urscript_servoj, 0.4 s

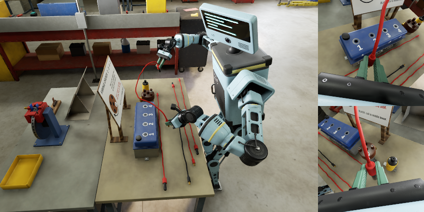R joints 63 82 -48 113 -77 51 -23, 472 -347 292, 50 53 -69, 73 -69 0, 22. L joints 39 72 -24 130 -106 57 8, 443 271 268, 55 -47 -69, -64 -77 1, 15. Torso joints 497. Base. Camera 524 1100 1083, -3 -77 -64, -100 5 -1
servoj([1.1050, 1.4385, -0.8370, 1.9789, -1.3414, 0.8889, -0.4022]) # right
rq_move(203) # right
servoj([0.6868, 1.2542, -0.4244, 2.2608, -1.8432, 0.9914, 0.1347]) # left
rq_move(220) # left
set_torso([0.497])
set_base([0.000, 0.000, 0.0000])

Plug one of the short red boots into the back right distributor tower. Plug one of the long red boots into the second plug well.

servoj([1.1004, 1.4373, -0.8403, 1.9763, -1.3410, 0.8853, -0.4057]) # right
rq_move(252) # right
servoj([0.9419, 1.1624, -0.6728, 2.2486, -1.8973, 1.0278, 0.2024]) # left
rq_move(255) # left
set_torso([0.498])
